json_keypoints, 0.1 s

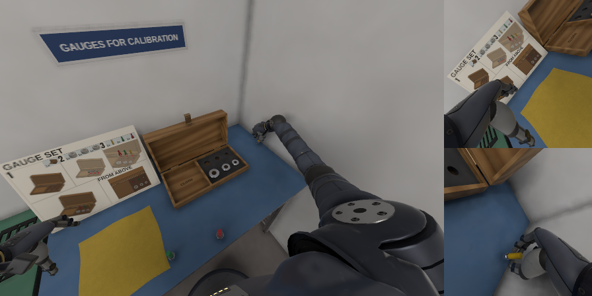R 632 -548 54, 7 -31 -95, 97 25 -1, 18, tips 15 29 124, 24 62 126, 6 63 126, -10 40 66, -22 39 59. L 419 316 153, 0 0 -100, -97 23 0, 96, tips 15 12 123, 21 -105 125, 4 -107 126, -13 -107 122, -28 -105 102. Base. Camera 123 -37 644, 64 -32 -70, -45 -89 0
{"right": {"points": [623.4, -510.5, 167.1, 613.8, -553.1, 53.7, 650.9, -543.5, 53.4], "thumb": [15.5, 29.2, 124.4], "index": [23.9, 61.7, 126.0], "middle": [6.3, 63.5, 125.5], "ring": [-9.9, 40.0, 65.8], "little": [-21.6, 39.4, 59.4]}, "left": {"points": [418.7, 316.2, 272.8, 362.4, 329.6, 152.8, 475.1, 302.4, 152.8], "thumb": [15.0, 12.2, 122.9], "index": [21.0, -104.6, 124.6], "middle": [3.9, -106.5, 125.5], "ring": [-12.6, -107.0, 122.0], "little": [-28.0, -104.6, 102.1]}, "base": [0.0, 0.0, 0.000]}

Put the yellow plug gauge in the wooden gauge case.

{"right": {"points": [623.4, -510.6, 167.2, 618.0, -552.1, 53.8, 646.7, -544.6, 53.6], "thumb": [15.0, 33.3, 124.4], "index": [23.8, 54.7, 125.5], "middle": [6.3, 58.0, 125.5], "ring": [-10.0, 40.0, 65.9], "little": [-21.3, 39.4, 59.5]}, "left": {"points": [418.6, 316.3, 272.8, 362.3, 329.7, 152.7, 475.1, 302.5, 152.9], "thumb": [15.2, 11.6, 123.0], "index": [21.0, -105.4, 124.4], "middle": [4.0, -106.2, 125.3], "ring": [-12.6, -107.1, 122.0], "little": [-28.1, -104.4, 102.2]}}
